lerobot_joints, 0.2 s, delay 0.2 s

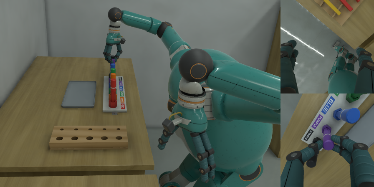R joints -19 98 69 107 106 -104 -17, 379 -472 145, 3 3 -100, 77 63 4, 14, tips 0 -16 144, 12 16 146, -12 16 146. L joints 112 147 -61 119 -59 106 -49, 240 497 215, 0 0 -100, 57 -82 0, 126, tips 0 75 145, 12 -74 147, -12 -74 147. Torso joints 342. Base. Camera 434 1098 653, -12 -91 -40, -99 11 5
{"right_j1.pos": -19.1, "right_j2.pos": 97.9, "right_j3.pos": 68.7, "right_j4.pos": 106.8, "right_j5.pos": 105.6, "right_j6.pos": -103.8, "right_j7.pos": -17.2, "right_grip.pos": 11, "right_thumb_x.pos": 0.0, "right_thumb_y.pos": -15.5, "right_thumb_z.pos": 144.3, "right_index_x.pos": 11.5, "right_index_y.pos": 15.5, "right_index_z.pos": 145.6, "right_middle_x.pos": -11.5, "right_middle_y.pos": 15.8, "right_middle_z.pos": 146.0, "left_j1.pos": 111.6, "left_j2.pos": 146.5, "left_j3.pos": -61.4, "left_j4.pos": 119.2, "left_j5.pos": -58.6, "left_j6.pos": 106.2, "left_j7.pos": -48.9, "left_grip.pos": 100, "left_thumb_x.pos": 0.0, "left_thumb_y.pos": 75.1, "left_thumb_z.pos": 145.5, "left_index_x.pos": 11.5, "left_index_y.pos": -74.1, "left_index_z.pos": 146.5, "left_middle_x.pos": -11.5, "left_middle_y.pos": -74.1, "left_middle_z.pos": 146.5, "t1.pos": 341.6, "forward.pos": 0.0, "left.pos": 0.0, "turn_left.pos": 0.0}

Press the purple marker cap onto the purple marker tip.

{"right_j1.pos": -19.0, "right_j2.pos": 98.0, "right_j3.pos": 68.7, "right_j4.pos": 106.7, "right_j5.pos": 105.6, "right_j6.pos": -104.1, "right_j7.pos": -17.2, "right_grip.pos": 0, "right_thumb_x.pos": 0.0, "right_thumb_y.pos": 0.8, "right_thumb_z.pos": 137.0, "right_index_x.pos": 11.5, "right_index_y.pos": 2.7, "right_index_z.pos": 140.9, "right_middle_x.pos": -11.5, "right_middle_y.pos": 2.4, "right_middle_z.pos": 141.0, "left_j1.pos": 111.6, "left_j2.pos": 146.5, "left_j3.pos": -61.4, "left_j4.pos": 119.2, "left_j5.pos": -58.6, "left_j6.pos": 106.2, "left_j7.pos": -48.9, "left_grip.pos": 100, "left_thumb_x.pos": 0.0, "left_thumb_y.pos": 75.1, "left_thumb_z.pos": 145.4, "left_index_x.pos": 11.5, "left_index_y.pos": -74.1, "left_index_z.pos": 146.5, "left_middle_x.pos": -11.5, "left_middle_y.pos": -74.1, "left_middle_z.pos": 146.5, "t1.pos": 341.8, "forward.pos": -0.1, "left.pos": 0.0, "turn_left.pos": 0.0}
